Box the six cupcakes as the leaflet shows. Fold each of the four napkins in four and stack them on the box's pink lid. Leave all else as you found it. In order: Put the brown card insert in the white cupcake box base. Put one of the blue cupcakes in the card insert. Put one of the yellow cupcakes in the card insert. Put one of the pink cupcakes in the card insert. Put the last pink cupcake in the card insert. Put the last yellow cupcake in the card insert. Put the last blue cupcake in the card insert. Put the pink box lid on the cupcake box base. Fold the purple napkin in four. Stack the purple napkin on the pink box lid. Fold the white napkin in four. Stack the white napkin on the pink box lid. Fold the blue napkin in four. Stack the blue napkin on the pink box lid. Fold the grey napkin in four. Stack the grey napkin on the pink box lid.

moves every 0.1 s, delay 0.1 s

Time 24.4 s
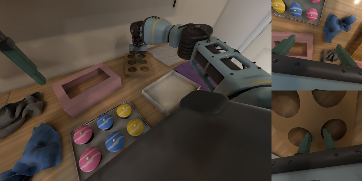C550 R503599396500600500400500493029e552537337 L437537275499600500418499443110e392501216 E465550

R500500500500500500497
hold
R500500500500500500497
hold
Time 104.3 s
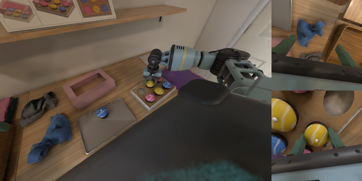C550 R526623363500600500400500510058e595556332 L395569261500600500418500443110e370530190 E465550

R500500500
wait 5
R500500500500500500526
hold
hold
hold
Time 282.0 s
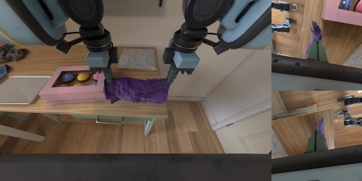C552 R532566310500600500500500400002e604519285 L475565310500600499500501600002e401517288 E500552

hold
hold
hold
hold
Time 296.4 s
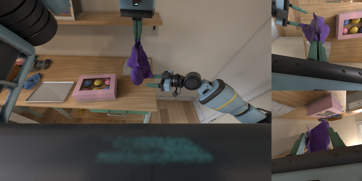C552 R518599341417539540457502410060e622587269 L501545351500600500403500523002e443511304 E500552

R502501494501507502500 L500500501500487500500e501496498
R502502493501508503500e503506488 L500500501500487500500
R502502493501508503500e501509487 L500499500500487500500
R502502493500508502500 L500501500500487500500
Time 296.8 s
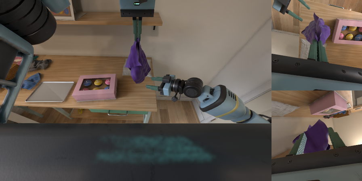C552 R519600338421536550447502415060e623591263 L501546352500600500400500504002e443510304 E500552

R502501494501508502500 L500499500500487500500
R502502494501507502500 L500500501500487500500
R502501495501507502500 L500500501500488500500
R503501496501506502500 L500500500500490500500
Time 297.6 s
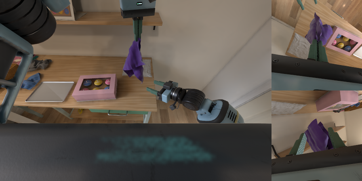C552 R520600334429531564433500426060e619601254 L501546352501600501403501474002e443510304 E500552

hold
hold
hold
hold
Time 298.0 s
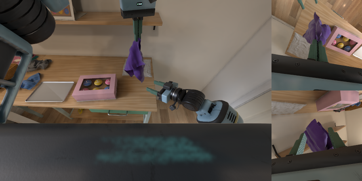C552 R520600334429531564433500426060e619601254 L501546352501600501403501474002e443510304 E500552

hold
hold
hold
hold
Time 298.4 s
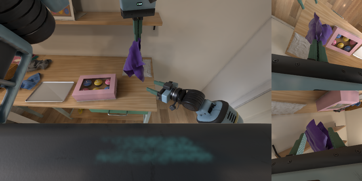C552 R520600334429531564433500426060e619601254 L501546352501600501403501474002e443510304 E500552

hold
hold
hold
hold
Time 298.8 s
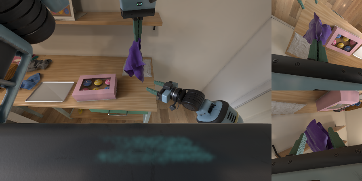C552 R520600334429531564433500426060e619601254 L501546352501600501403501474002e443510304 E500552

Re503495503
Re509487507
Re512481511
Re512480512
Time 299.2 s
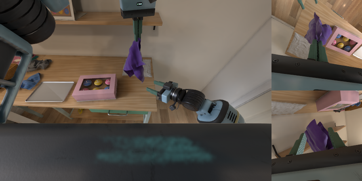C552 R520600334430531564433500426060e622596257 L501546352501600501403501474002e443510304 E500552

R499500500e510480511
Re509480511
Re508480510
R500502499500500500490e506485508
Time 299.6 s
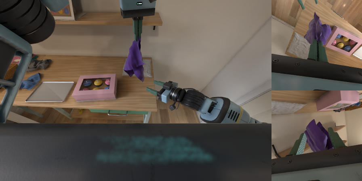C552 R520600334430531564433500426060e626588262 L501545352501600501403501474002e443510304 E500552

R499500500501501500500
R498502499501504500500
R496502499502507501500
R494503498504510502500
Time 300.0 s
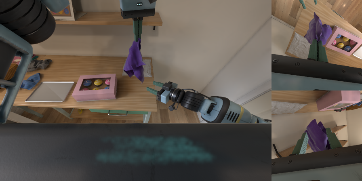C552 R520601334432530567430501429050e624590261 L501546352501600501403501474002e443510304 E500552

R493504498505513503500
R494505498505515504500
R494505498505515503500
R493505498505515503500
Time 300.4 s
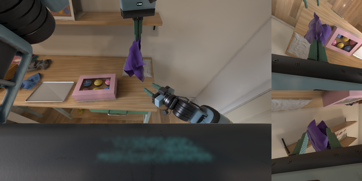C552 R517603333446522581417502444050e612608253 L501546352501600501403501474002e443510304 E500552

R493504498505515503500
R494504498505515503500
R494504499505515503500e460525478
R493505500506515503500e460521480
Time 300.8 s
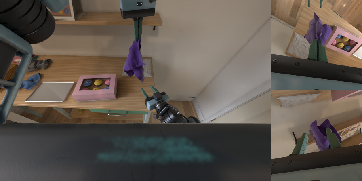C552 R514604332464513593407501464050e595621243 L501546352501600501403501474002e443510304 E500552

R493504500506515502500e459518481
R493504501506515501500e458514482
R493503502506515500500
R493503502506514500500
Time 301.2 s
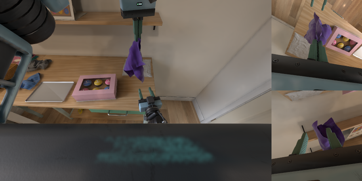C552 R511606333486504599401501486050e576627236 L501545352501600501403501474002e443509304 E500552

R493504502505514500500e470504502
R493503502506514500500e475502511
R493501503506513500500e477500511
R494501502504510500500e482499512
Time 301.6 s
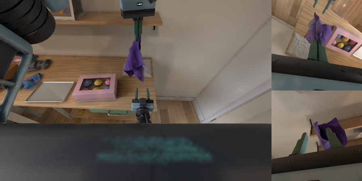C552 R507607334507495600400501507050e564628238 L501546352501600501403501474002e443510304 E500552

R496500501503507500500e491498512
R498502500501504500500e496499509
Re499499505
R500500500500501500500
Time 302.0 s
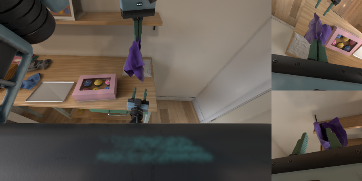C552 R506608334517491598401500517050e562628242 L501546352501600501403501474002e443510304 E500552

hold
hold
hold
hold
hold
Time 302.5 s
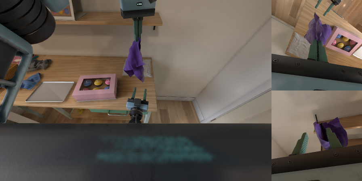C552 R506608334517491598402500517050e561628242 L501546352501600501403501474002e443510304 E500552

hold
R501501503500500500494
R501501506
R502500510
R502500514
R503500518500501500500
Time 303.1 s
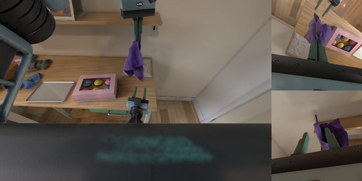C552 R507608337517491598402500517044e561627244 L501546352501600501403501474002e443510304 E500552

R503500521
R503500522500501501500
R504500521500501501500
R504501518499501500500
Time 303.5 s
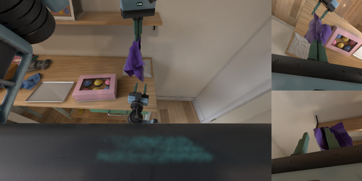C552 R508608347519491598402500519044e559626250 L501546352501600501403501474002e443510304 E500552

R503500516499501500500
R501500511
R500500507
hold
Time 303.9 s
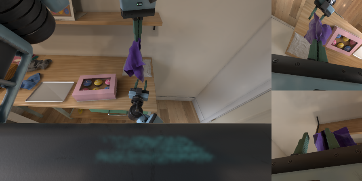C552 R509608353520492598402500520044e558625253 L501546352501600501403501474002e443510304 E500552

hold
hold
R501500500500500500481
hold
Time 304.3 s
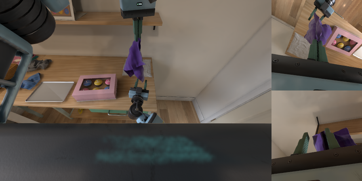C552 R509608353520492598402500520043e558625253 L501546352501600501403501474002e443510304 E500552

R500500500
hold
R500500500500500500485
R500500500
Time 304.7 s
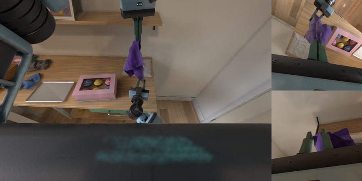C552 R509608353520492598402500520018e558625253 L501546352501600501403501474002e443510304 E500552

hold
hold
R500500500500500500495
R500500500500500500495
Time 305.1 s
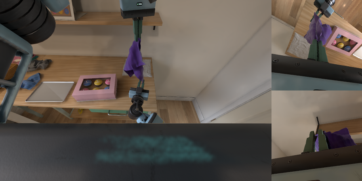C552 R509608353520492598402500520002e558625253 L501546352501600501403501474002e443510304 E500552

hold
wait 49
R501499500500499500500 L499500500499502500500
R502497500499496500500 L498501500500504500500
R504494500497493499500 L497502500500507500500
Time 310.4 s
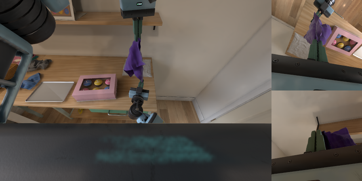C552 R509608353519492598402500519002e560625253 L500546352501600500403501476002e443510304 E500552

R506491501495490499500e524500502 L495503500500511500500
R507489501494487499500 L493504500500514500500
R508488500494485498500 L492504501500515500500
R508486500494484498500 L492503500500516501500e492500499
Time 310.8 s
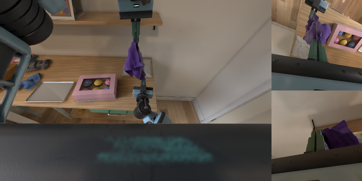C552 R512604353502500600400502502002e572624254 L498547352501600500400501494002e439511305 E500552

R508486500494484499500 L491504500500516501500e492500500
R508486499494485499500 L492504500500516500500e491502501
R508488499493485499500 L492506501500516500500e491504502
R507487499493484499500 L492505501500516500500e491503501
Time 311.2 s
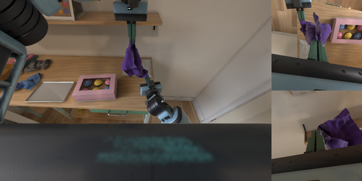C552 R516598353479509597402504478002e589618259 L494549352500600500402500518002e436512305 E500552

R507487499493484499500 L492506500500516500500
R506487498493484498500 L493506500501515499500
R506486498493484498500 L493506500502514498500
R506486498493484498500 L493507501503513497500
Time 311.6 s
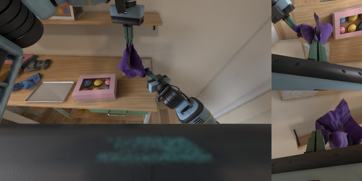C552 R519592352457520588410503456002e607604267 L491551352501600501409500541002e430514306 E500552

R506487499493485497500 L493508502504513496500
R506487499493486495500 L494508502505512496500
R506486499493486493500 L494509501504512496500
R506486499493487491500 L494509501504512495500
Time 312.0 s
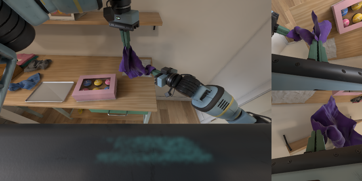C552 R522586352441531574422502437002e620585273 L488555352507600506419502558002e422517306 E500552

R506486499492487491500 L494509501505512495500
R506486499492487491500 L494509501505512495500
R506486499493488491500 L494509501504512495500e482507497
R505486499493488491500 L494510501504512496500
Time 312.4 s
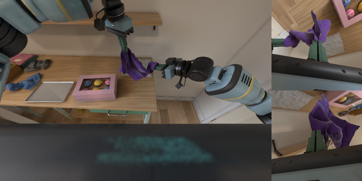C552 R525580351434547558436505423002e624569279 L486559353515598510431503572002e414521305 E500552

R505485499493487491500 L494509501505512496500
R505486498492487491500 L494510501505512495500
R505485498493487491500 L494509501504512495500
R505486499494488492500 L495508500504511496500
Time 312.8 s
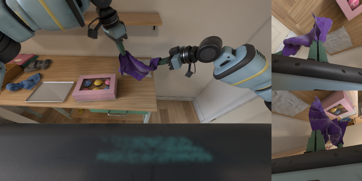C552 R527574351432562539452503412002e622560284 L483564353524596513446502584002e406526304 E500552

R505488499494490494500 L496507500504509497500
R503492499496493495500 L498505500502506498500
R502495499498496497500 L498503500501504499500
R501498500 L499501500501502499500
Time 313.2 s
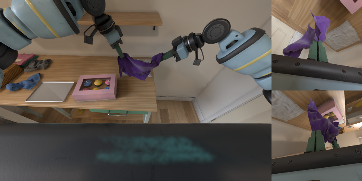C552 R529569351433570526465501406002e619557288 L482566353530594514457501590002e402529303 E500552

L500500500
R500500500500500500500
hold
hold
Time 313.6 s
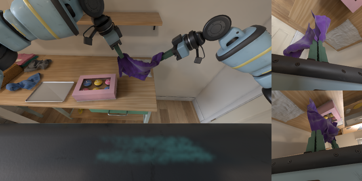C552 R529569351433570525466500406002e619556288 L482567353531594514458500591002e402529303 E500552

hold
hold
hold
hold
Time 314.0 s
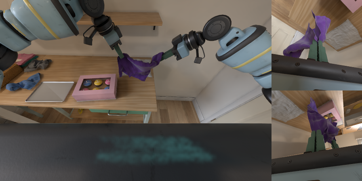C552 R529569351433570525466500406002e619557288 L482567353531594514458500591002e402529303 E500552

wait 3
R500498500500499498500 L501502500500501499500
R499496500499498496500 L502504500501503497500
R498492500498497493500 L503508501502505494500
R497489500498495490500e487481514 L504512501502506491500
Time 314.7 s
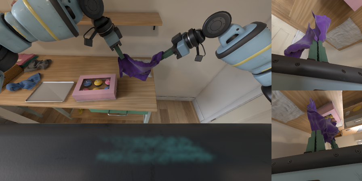C552 R529567351437575522468501405002e617554291 L483568353536592514461501592002e400532303 E500552

R496485500497494488500 L505514500503508489500
R496484500497493486500 L506515500504510488500
R496483500497493485500 L506516500504510488500
R497483500497493485500 L506516500503510488500e490522495
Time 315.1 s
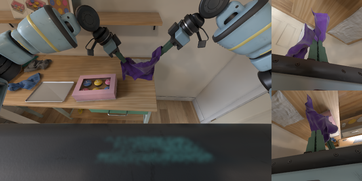C552 R528560351452587513478502402002e608543298 L485575353553584512475502597002e395542301 E500552

R496483500497493486500 L507516500503510488500e492522495
R495483500497493486500 L508515500504509487500e494524496
R493483501497493485500 L511516499503508487500
R490483501497493485500 L513516499502507487500
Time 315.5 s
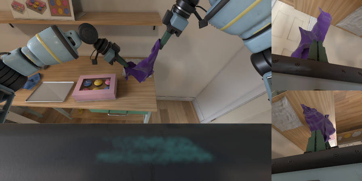C552 R526552351471596504489501401002e595532304 L489582352569572507489501599002e393552300 E500552

R484481500498494485500e462465506 L516517499502506487500
R481481500499495485500e460459501 L519519498501505487500
R481482500500496487500e461463498 L519517498501504487500
R483486501500497489500e464472496 L517514499501503489500
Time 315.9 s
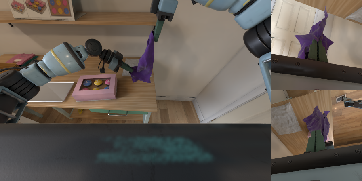C552 R518544352492600500497500400002e578517305 L497589352582557502497500600002e395564299 E500552

R488491501500498492500e473481497 L512511499500502493500
R493494501500498496500e484488497 L508506500500502496500
R497497500500499498500 L504503500500501498500
hold
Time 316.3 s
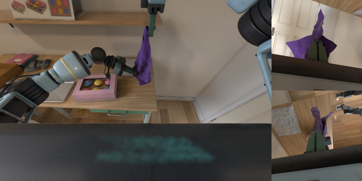C552 R515541352500600500500500400002e569511304 L501592352586550500500500600002e398570299 E500552

hold
L499501499
hold
L500500500
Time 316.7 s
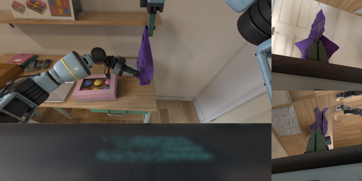C552 R514541352501600500500500400002e569511304 L501592352586550500500500600002e398570299 E500552

hold
L501500500500500500523
L503501500
L504502500
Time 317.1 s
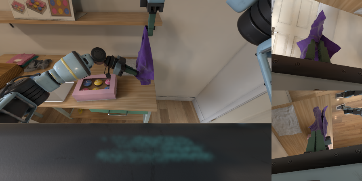C552 R514541352501600500500500400002e569511304 L501593352586550500500500600024e398570299 E500552

hold
hold
hold
hold
